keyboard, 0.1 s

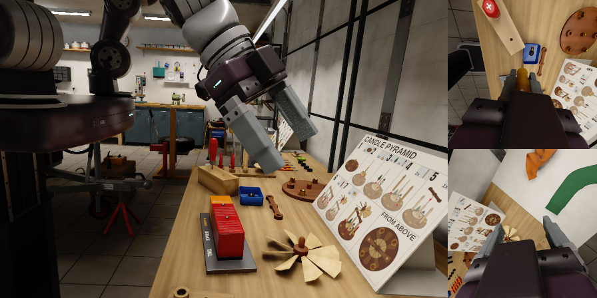R 86 64 333, 60 78 -16, -60 31 -74, 84. L 34 115 917, 14 99 3, 99 -14 -10, 27. Base. Camera 386, 1 22 98, 100 -5 0

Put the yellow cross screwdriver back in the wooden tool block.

L> a4 f7 w12 k1 q10 j2 x27
